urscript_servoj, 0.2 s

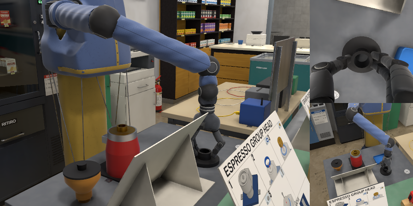R joints 89 15 -115 70 -65 8 -51, 900 -69 42, -1 1 -100, -95 -30 1, 50, tips 0 -37 176, 15 35 178, -15 35 178. Torso joints 734. Base. Camera 1568 -1038 588, -68 68 -28, 71 71 0
servoj([1.5539, 0.2655, -2.0142, 1.2157, -1.1415, 0.1388, -0.8900])
rq_move(171)
set_thumb([0.000, -0.037, 0.176])
set_index([0.015, 0.035, 0.178])
set_middle([-0.015, 0.035, 0.178])
set_torso([0.734])
set_base([0.000, 0.000, 0.0000])

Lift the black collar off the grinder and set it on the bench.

servoj([1.5547, 0.2688, -2.0133, 1.2194, -1.1421, 0.1382, -0.8878])
rq_move(163)
set_thumb([0.000, -0.040, 0.176])
set_index([0.015, 0.038, 0.178])
set_middle([-0.015, 0.038, 0.178])
set_base([0.000, 0.000, 0.0003])
